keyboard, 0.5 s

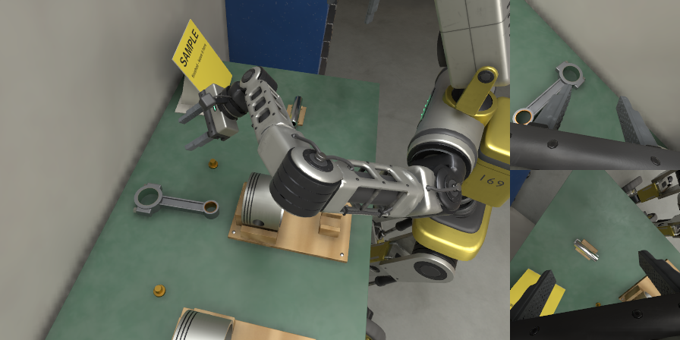R 231 519 879, 0 100 0, 66 0 -75, 110. L -160 648 584, -78 63 -4, -27 -28 92, 60. Base. Camera 878, -1 81 59, 100 1 0

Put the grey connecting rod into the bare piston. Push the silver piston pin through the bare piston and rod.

R> f1 s1 e54 L> a36 f56 s25 i19 q38 j4
